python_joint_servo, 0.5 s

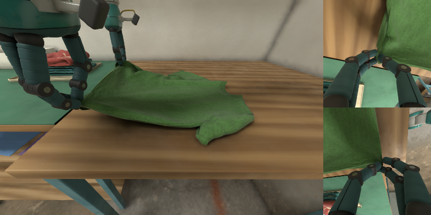R joints 118 19 -82 101 87 -76 -63, 356 148 80, 9 12 -99, -98 17 -7, 0, tips 0 2 144, 12 20 145, -12 8 148. L joints 102 46 -70 69 -90 90 -123, 607 150 82, -3 -1 -100, -98 -22 3, 0, tips 0 10 147, 12 -7 147, -12 -7 148. Torso joints 421. Base. Head 0 36. Camera 189 0 169, 81 0 -58, 0 -100 0
right.servo_j([2.051, 0.328, -1.440, 1.759, 1.513, -1.324, -1.093])
right.gripper.move(0.000)
right.move_thumb(0.000, 0.002, 0.144)
right.move_index(0.012, 0.020, 0.145)
right.move_middle(-0.012, 0.008, 0.148)
left.servo_j([1.772, 0.801, -1.228, 1.196, -1.574, 1.579, -2.148])
left.gripper.move(0.000)
left.move_thumb(0.000, 0.010, 0.147)
left.move_index(0.012, -0.007, 0.147)
left.move_middle(-0.012, -0.007, 0.148)
torso.move(0.421)
base.move(0.000, 0.000, 0.000)
head.move(0.002, 0.621)

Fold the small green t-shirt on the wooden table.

right.servo_j([2.039, 0.378, -1.371, 1.746, 1.623, -1.347, -1.174])
right.move_thumb(0.000, 0.011, 0.139)
right.move_index(0.012, 0.021, 0.145)
right.move_middle(-0.012, -0.007, 0.142)
left.servo_j([1.801, 0.836, -1.227, 1.285, -1.641, 1.534, -2.082])
left.move_thumb(0.000, -0.021, 0.128)
left.move_index(0.012, 0.016, 0.135)
left.move_middle(-0.012, 0.017, 0.135)
head.move(0.003, 0.620)
